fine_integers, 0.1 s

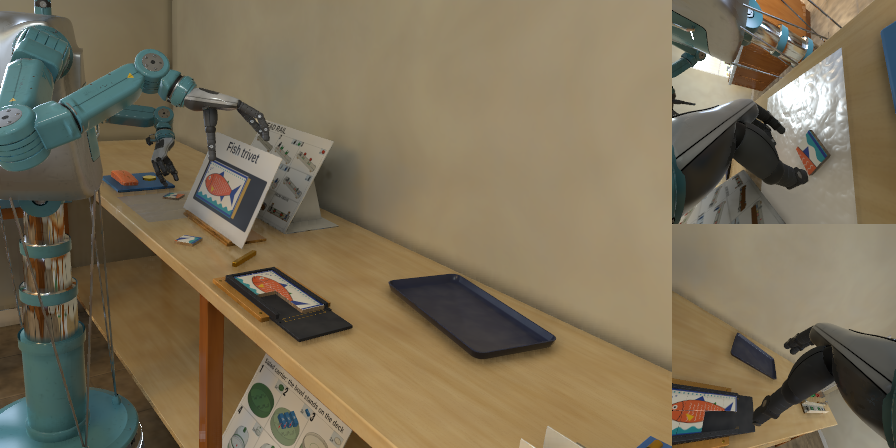R 411 -479 333, 36 -22 -91, 89 -21 40, 96, tips 15 -12 123, 21 106 124, 4 106 125. L 363 340 60, 37 -21 -91, 51 86 1, 45, tips 15 -6 124, 15 -88 126, 7 -44 74. Base. Camera 135 -1745 572, 35 89 -29, 93 -35 7
41108,-47941,33301,21615,16599,2120,9600,1507,-1204,12307,2120,10566,12424,406,10634,12532,36345,34032,6002,7209,26164,-1437,4526,1461,-565,12432,1480,-8822,12580,658,-4359,7382,0,0,0

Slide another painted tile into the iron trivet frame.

41109,-47939,33302,21615,16599,2120,9600,1500,-1198,12309,2123,10560,12426,403,10630,12534,36556,33959,5101,7208,26167,-1432,4530,1465,-577,12434,1491,-8767,12560,659,-4317,7343,-1,0,1
